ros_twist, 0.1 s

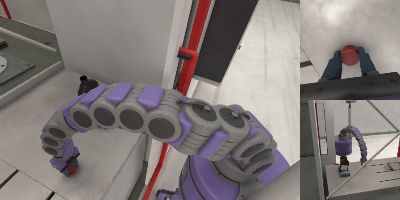R 612 209 916, 0 0 -100, -9 -100 0, 38. Base. Camera 214 417 1697, 24 -68 -69, -91 -41 9

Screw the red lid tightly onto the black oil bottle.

twist: {linear: {x: 0.002, y: -0.004, z: 0.048}, angular: {x: 0.00, y: -0.17, z: -0.04}}
gripper: {position: 0.000}
cmd_vel: {linear: {x: 0.000, y: 0.000}, angular: {z: 0.00}}
